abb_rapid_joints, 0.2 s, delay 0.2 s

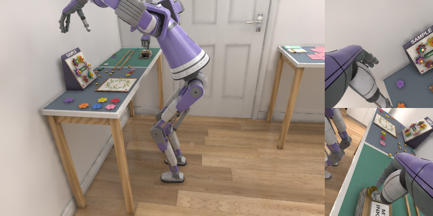R joints 97 107 -93 94 134 -71 -106, 268 -487 881, 1 0 -100, 23 97 0, 3, tips 15 34 124, 16 60 125, 6 44 74, -10 40 66. L joints 45 107 17 123 101 -78 37, 399 325 1180, 0 0 -100, -100 0 0, 96, tips 15 12 123, 21 -106 124, 4 -106 125, -13 -107 122. Torso joints 408. Base. Camera -210 1368 1346, 17 -86 -48, -98 -17 -5
T_ROB_R: MoveAbsJ [96.5,107.2,-93.4,94.3,134.5,-71.2,-106.2], vmax, fine, tool0;
T_ROB_R: g_MoveTo 3.1;
T_ROB_R: Set_thumb [15.1,33.9,124.4];
T_ROB_R: Set_index [15.5,60.1,125.4];
T_ROB_R: Set_middle [6.3,43.9,74.4];
T_ROB_R: Set_ring [-10.1,40.2,65.9];
T_ROB_L: MoveAbsJ [44.8,106.6,16.9,123.1,101.0,-78.2,37.3], vmax, fine, tool0;
T_ROB_L: g_MoveTo 96.0;
T_ROB_L: Set_thumb [15.0,12.0,123.1];
T_ROB_L: Set_index [21.1,-105.7,124.2];
T_ROB_L: Set_middle [4.0,-106.2,125.3];
T_ROB_L: Set_ring [-12.5,-106.9,121.5];
Set_torso [408.4];
Set_base [0.0,0.0,0.0];

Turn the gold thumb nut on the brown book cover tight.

T_ROB_R: MoveAbsJ [95.0,95.8,-87.0,89.6,120.6,-94.4,-131.9], vmax, fine, tool0;
T_ROB_R: Set_thumb [15.8,33.9,124.0];
T_ROB_R: Set_index [15.2,60.8,125.3];
T_ROB_R: Set_middle [6.1,43.8,73.9];
T_ROB_R: Set_ring [-10.0,39.9,65.7];
T_ROB_L: MoveAbsJ [44.8,106.5,16.9,123.2,101.0,-78.3,37.3], vmax, fine, tool0;
Set_base [-0.1,0.0,0.0];
